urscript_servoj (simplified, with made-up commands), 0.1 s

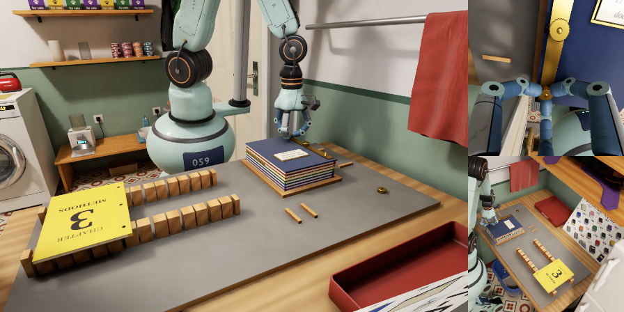R joints -42 12 136 -13 26 165, 226 222 75, 0 0 -100, -36 -93 0, 14, tips 0 -15 132, 13 7 132, -14 8 132. Torso joints 256. Base. Camera 884 -243 363, -84 36 -40, 41 91 -4
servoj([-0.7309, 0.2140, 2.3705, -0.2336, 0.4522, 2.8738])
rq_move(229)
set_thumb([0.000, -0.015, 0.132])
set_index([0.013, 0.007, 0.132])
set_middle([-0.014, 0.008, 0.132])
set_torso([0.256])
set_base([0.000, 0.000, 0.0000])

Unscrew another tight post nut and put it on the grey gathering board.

servoj([-0.7314, 0.2114, 2.3701, -0.2325, 0.4555, 2.4717])
rq_move(255)
set_thumb([0.000, -0.011, 0.129])
set_index([0.006, 0.003, 0.127])
set_middle([-0.005, 0.003, 0.127])
set_base([0.000, 0.000, -0.0004])
